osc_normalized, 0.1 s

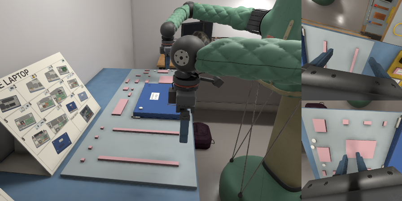R 611 -294 93, 0 0 -100, 4 100 0, 26. L 742 419 133, 0 0 -100, 30 95 0, 110. Base. Camera 921 911 467, -15 -89 -44, -98 18 -1

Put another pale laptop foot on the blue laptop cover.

[-0.068, -0.132, 0.000, 0.000, 0.000, 0.000, 0.53, 0.000, -0.003, 0.002, 0.000, 0.000, 0.000, -1.00, 0.000, 0.000, 0.000]
